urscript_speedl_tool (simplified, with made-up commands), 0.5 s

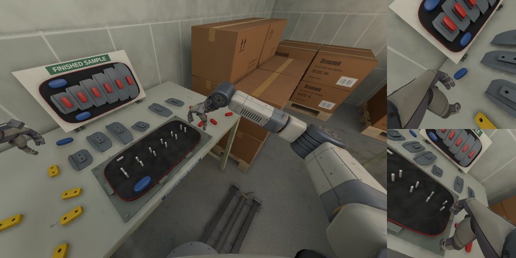R 20 428 481, 0 100 0, -73 0 69, 72, tips 15 3 124, 24 90 125, 6 90 125, -10 40 66, -21 39 60. L -675 442 345, 1 100 0, 43 -1 -90, 43, tips 15 -18 124, 24 -76 125, 6 -76 125, -10 -40 65, -22 -39 59. Base. Head -4 44. Camera 538, 0 69 72, 100 0 0

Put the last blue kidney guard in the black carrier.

right: speedl(in_tool([0.000, 0.000, 0.000, 0.00, 0.00, 0.00]), a=5)
right: rq_move(63)
right: set_thumb([0.000, 0.000, 0.000])
right: set_index([0.000, 0.000, 0.000])
right: set_middle([0.000, 0.000, 0.000])
right: set_ring([0.000, 0.000, 0.000])
right: set_little([0.000, 0.000, 0.000])
left: speedl(in_tool([0.044, -0.175, 0.041, 0.00, 0.00, -0.07]), a=5)
left: rq_move(129)
left: set_thumb([0.000, 0.006, 0.000])
left: set_index([0.000, -0.003, 0.000])
left: set_middle([0.001, -0.004, 0.001])
left: set_ring([0.000, 0.000, 0.003])
left: set_little([0.000, 0.000, 0.000])
set_base([0.000, 0.000, 0.000])
set_head([0.00, 0.00])
